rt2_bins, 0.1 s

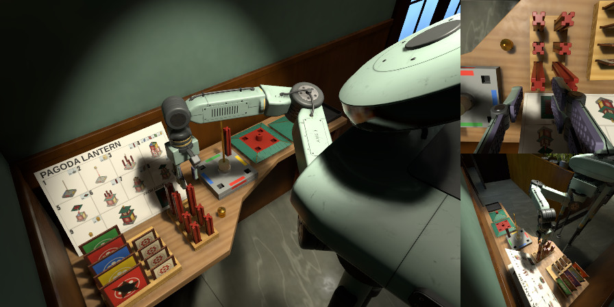R 664 65 197, 1 -1 -100, 12 99 -1, 38. Base. Camera 56 422 889, 56 -50 -66, -69 -73 -4

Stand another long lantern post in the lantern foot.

0 127 128 129 128 128 128 174 128 128 128
